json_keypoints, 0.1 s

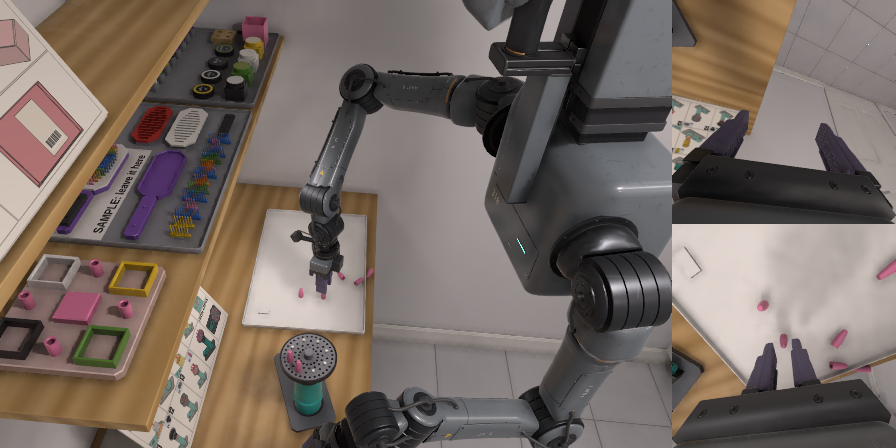R 388 -280 58, 0 0 -100, -46 -89 0, 23. L 478 301 204, 47 6 -88, -2 100 6, 94. Base. Camera 514 698 1175, -11 -73 -67, -99 12 4
{"right": {"points": [387.4, -279.8, 178.3, 397.8, -260.3, 58.4, 377.7, -298.9, 58.2]}, "left": {"points": [421.4, 293.7, 309.1, 477.4, 357.9, 207.2, 479.4, 244.2, 200.3]}, "base": [0.0, 0.0, 0.000]}

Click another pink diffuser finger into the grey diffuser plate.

{"right": {"points": [388.1, -278.5, 167.3, 397.5, -259.3, 47.2, 377.5, -297.9, 47.3]}, "base": [0.0, -0.1, 0.000]}
